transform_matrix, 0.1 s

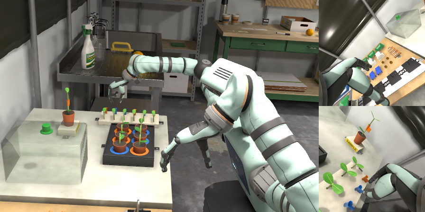R 546 -520 80, 0 0 -100, 99 -12 0, 10, tips 13 23 105, 13 55 106, 5 37 63. L 410 302 278, 0 0 -100, -100 0 0, 81, tips 13 10 103, 18 -89 104, 3 -90 105. Base. Camera 584 955 704, -14 -91 -40, -99 13 7
right matrix: 0.122 0.993 0.002 0.546 0.993 -0.122 -0.002 -0.520 -0.001 0.002 -1.000 0.080; gripper: 0.010; thumb: 0.013 0.023 0.105; index: 0.013 0.055 0.106; middle: 0.005 0.037 0.063
left matrix: 0.001 -1.000 -0.001 0.410 -1.000 -0.001 -0.001 0.302 0.001 0.001 -1.000 0.278; gripper: 0.081; thumb: 0.013 0.010 0.103; index: 0.018 -0.089 0.104; middle: 0.003 -0.090 0.105
base: 0.000 0.000 0.000

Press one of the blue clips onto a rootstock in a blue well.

right matrix: 0.121 0.993 0.002 0.546 0.993 -0.121 -0.002 -0.520 -0.002 0.003 -1.000 0.081; index: 0.013 0.054 0.106; middle: 0.005 0.037 0.062
